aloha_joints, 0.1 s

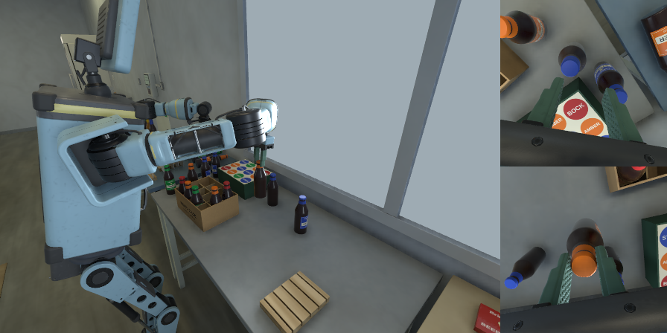R joints 114 27 -102 76 103 -89 47, 543 -175 1040, -10 -1 -99, -1 100 -1, 28. L joints 100 44 -87 85 85 -94 -8, 529 298 996, -6 7 -100, 76 65 1, 47. Torso joints 488. Base. Camera -25 -883 1444, 54 73 -42, 80 -60 -3
[1.740, 0.767, -1.519, 1.483, 1.491, -1.647, -0.148, 0.43, 1.981, 0.476, -1.775, 1.328, 1.802, -1.553, 0.817, 0.26, 0.488, 0.000, 0.000, 0.000]

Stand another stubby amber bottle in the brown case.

[1.743, 0.769, -1.518, 1.487, 1.492, -1.648, -0.147, 0.43, 2.038, 0.437, -1.748, 1.406, 1.847, -1.583, 0.937, 0.00, 0.487, 0.000, 0.000, 0.000]
